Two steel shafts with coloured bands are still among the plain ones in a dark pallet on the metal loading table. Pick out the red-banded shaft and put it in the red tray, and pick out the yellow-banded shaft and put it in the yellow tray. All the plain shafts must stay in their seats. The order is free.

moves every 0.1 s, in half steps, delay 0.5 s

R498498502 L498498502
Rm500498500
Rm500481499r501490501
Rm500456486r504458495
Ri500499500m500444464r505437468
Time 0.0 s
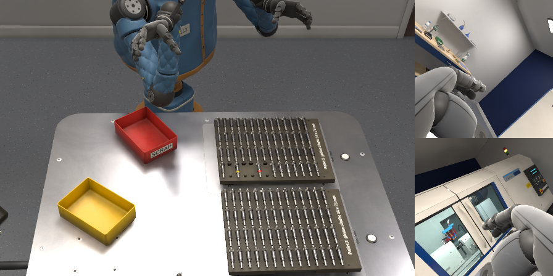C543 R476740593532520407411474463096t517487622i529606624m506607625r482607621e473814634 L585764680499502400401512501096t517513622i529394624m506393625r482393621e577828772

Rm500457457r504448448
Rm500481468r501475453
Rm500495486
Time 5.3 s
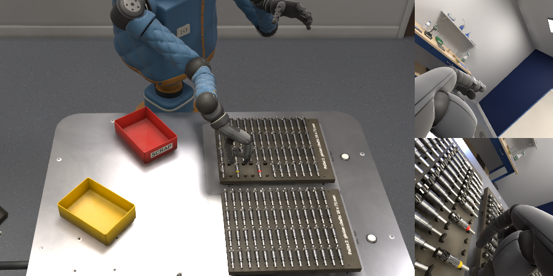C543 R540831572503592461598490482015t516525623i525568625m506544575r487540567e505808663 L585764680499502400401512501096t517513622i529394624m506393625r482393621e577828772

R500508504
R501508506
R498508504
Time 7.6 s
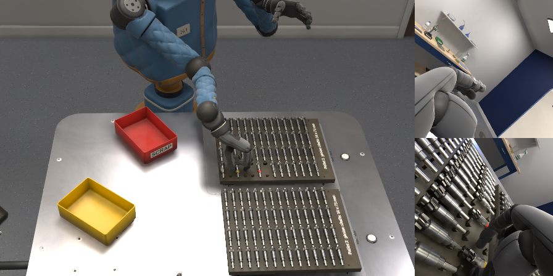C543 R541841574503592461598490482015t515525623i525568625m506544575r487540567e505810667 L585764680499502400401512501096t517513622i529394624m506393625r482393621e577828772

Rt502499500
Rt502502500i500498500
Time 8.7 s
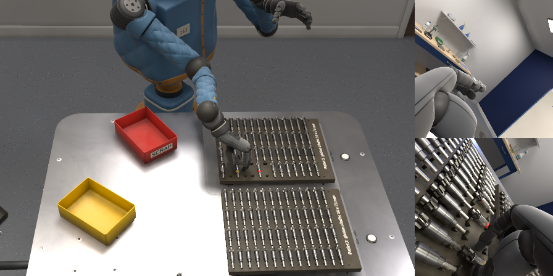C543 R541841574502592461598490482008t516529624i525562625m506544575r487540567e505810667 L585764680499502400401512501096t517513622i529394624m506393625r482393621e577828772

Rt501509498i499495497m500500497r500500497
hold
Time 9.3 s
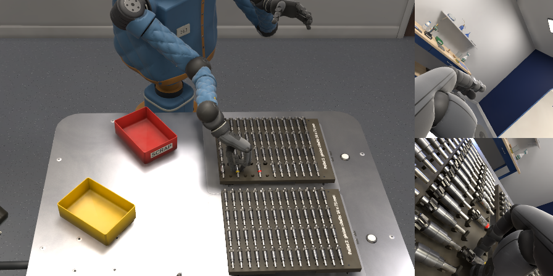C543 R541841574503592461598490482004t516528624i524554626m506544575r487540567e505810667 L586764680499502400401512501096t517513622i529394624m506393625r482393621e577828772

R498486500
R496468500t502508498m500500497r500501498e499494492
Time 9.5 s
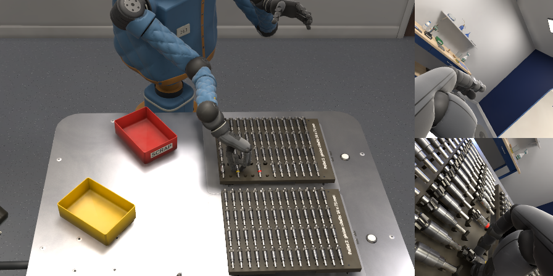C543 R541841574502592461598490482003t516530624i524555625m506544572r487540564e505810667 L585764680499502400401512501096t517513622i529394624m506393625r482393621e577828772

R486444497t502506499i500495498e499492484
R467430491500502500500m500500499r500501500e496488476
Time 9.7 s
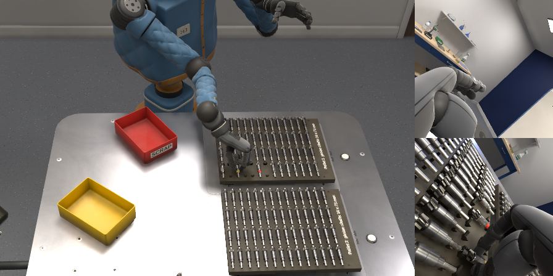C543 R541841574503592461598490482003t516530624i524555625m506544571r487540563e505810667 L585764680499502400401512501096t517513622i529394624m506393625r482393621e577828772

R444436479500504500500m500500501
R423450469500506500500r500500501
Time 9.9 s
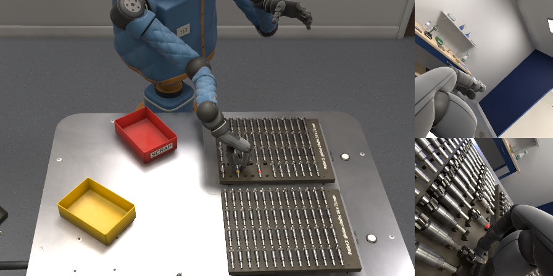C543 R541841574502592461598490482003t516530624i524555625m506544569r487540561e505810667 L585764680499502400401512501096t517513622i529394624m506393625r482393621e577828772

R408470464500508500500
R404482462500508500500e484490459
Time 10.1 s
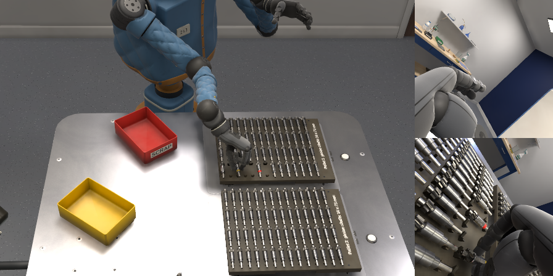C543 R541838573502592461598490483003t515530624i524555625m506544568r487540560e505810667 L586764680499502400401512501096t517513622i529394624m506393625r482393621e577828772

R404490462500508500500e482486459
R404494462500510500500e478488458
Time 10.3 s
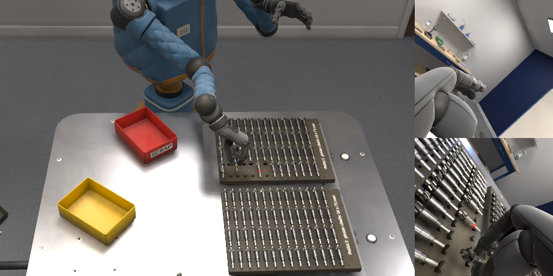C543 R537830572502592461598490482003t516530624i524555625m506544567r487541560e505808663 L585764680499502400401512501096t517513622i529394624m506393625r482393621e577828772

R404494464500510500500e474488456
R402498465500510500500e472490454
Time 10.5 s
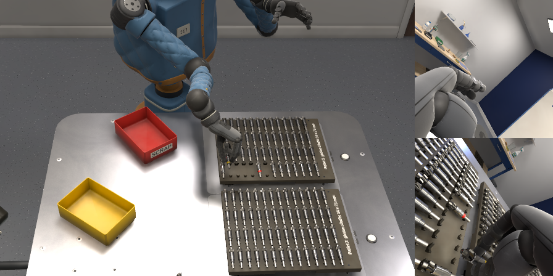C543 R530826569501592461597490480003t516530624i524555625m506544568r487541560e504807661 L585764680499502400401512501096t517513622i529394624m506393625r482393621e577828773

R402496463500510500500e468488453
R404496462500510502500e467480451
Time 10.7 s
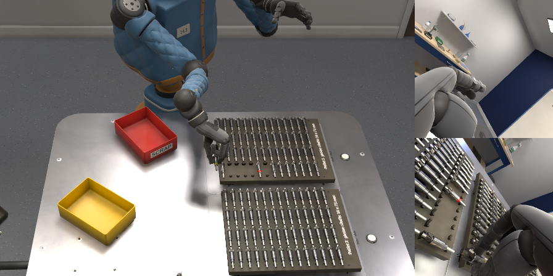C543 R517824564500592461597490476003t516530624i524555625m506544568r487541561e501806654 L585764680499502400401512501096t517513622i529394624m506393625r482393621e577828772

R404496462500508502500e473462450
R404496464500508500500e475448450
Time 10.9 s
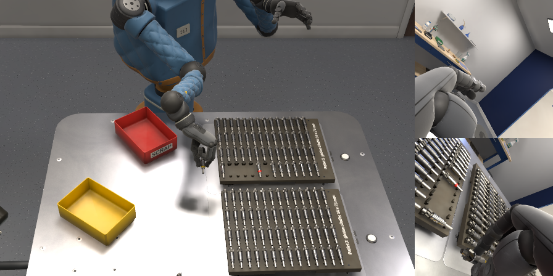C543 R509824560499592460596490473003t516530624i524555625m506544568r487541561e500805652 L585764680499502400401513501096t517513622i529394624m506393625r482393621e577828772

R404496464500510500500e471442450
R404494464500510500500e463438449
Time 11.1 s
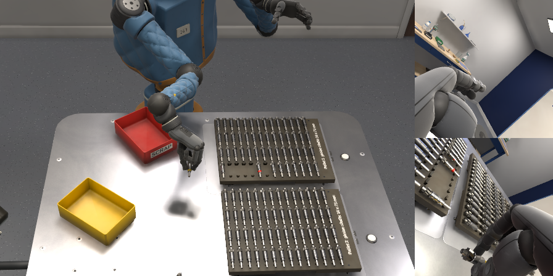C543 R499824556498592461595489470003t516530624i524555625m506544568r487541561e497804647 L585764680499502400401512501096t517513622i529394624m506393625r482393621e577828773

R402496465500510502500t502507499i499494498m500500501e455438450
R402496465498510502500i499493498e447438450
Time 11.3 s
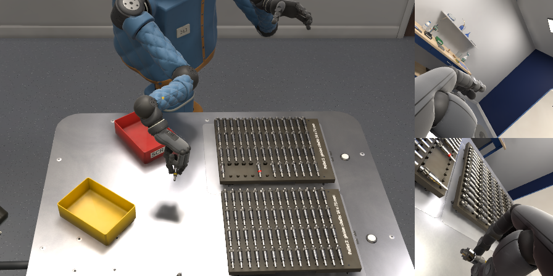C543 R485824551496592461593490466003t516530624i524555625m506544568r487541561e492800639 L585764680499502400401513501096t517513622i529394624m506393625r482393621e578828772

R404498464498510500500t502508498m500500499e438442453
R407500466500508500500r500500499e426464458
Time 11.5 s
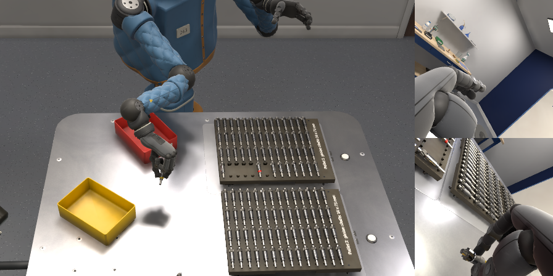C543 R475824546495592461592490463003t516530624i524555625m506544568r487541561e489793633 L585764680499502400401513501096t517513622i529394624m506393625r482393621e578828772

R409508466500508500500
R413520468t502507498r500501499
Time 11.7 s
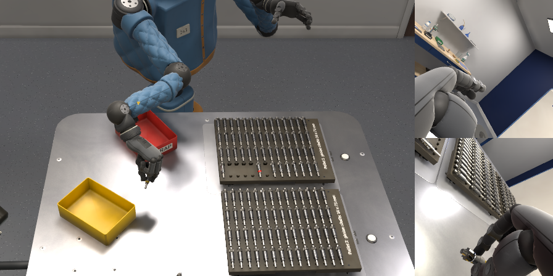C543 R464824542493592462591490460003t516530624i524555625m506544568r487541561e484786627 L585764680499502400401513501096t517513622i529394624m506393625r482393621e577828772

R436528478500504500500
R461532489e459504492
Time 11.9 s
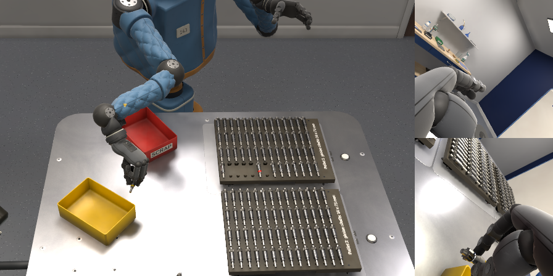C543 R454824538492592462589490456003t516531624i524555626m506544569r487541561e477780622 L585764680499502400401512501096t517513622i529394624m506393625r482393621e577828772

R486520497e482496496
R496504500
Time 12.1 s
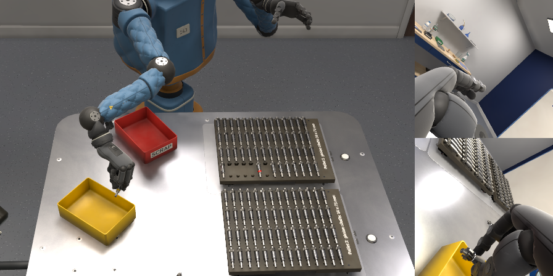C543 R446825535491592462588490454002t516531624i524556626m506544568r487541560e472778620 L585764680499502400401513501096t517513622i529394624m506393625r482393621e577828772

Rt502506499
Rt502505499i500494498
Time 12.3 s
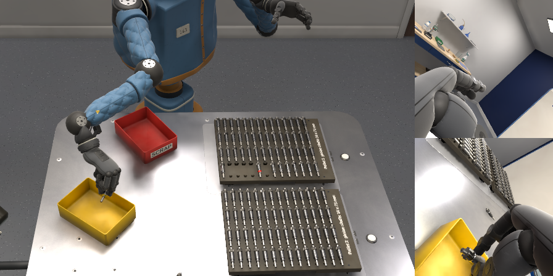C543 R434828530490592463587490452002t516531624i524556626m506544567r487542560e459780616 L585764680499502400401513501096t517513622i529394624m506393625r482393621e577828773

Rm500500501r500499501
R500496504498500500500
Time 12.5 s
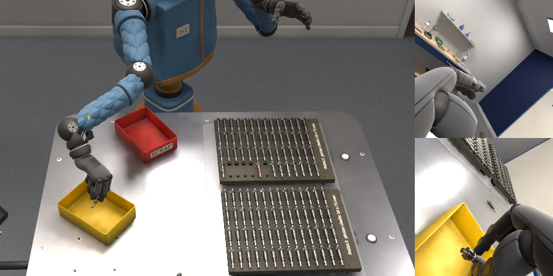C543 R431832529490592463587490452002t516531624i524556626m506544567r487542559e458780615 L585764680499502400401513501096t517513622i529394624m506393625r482393621e577828773

R500504504
R502522504
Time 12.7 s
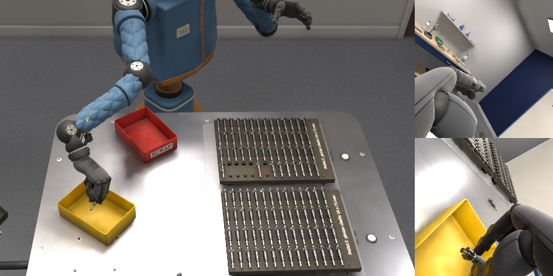C543 R431833529490592463587490452002t516531624i524556626m506544567r487542559e457779615 L585764680499502400401512501096t517513622i529394624m506393625r482393621e577828773

R500540504
R500548504
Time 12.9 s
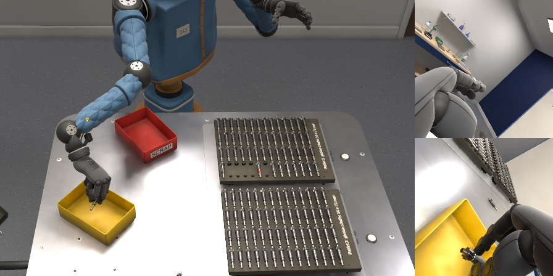C543 R431833529490592463587490452003t516530624i524555626m506544567r487542559e457779615 L585764680499502400401513501096t517513622i529394624m506393625r482393621e577828772

R500544504e490516501
R500536504e490506499
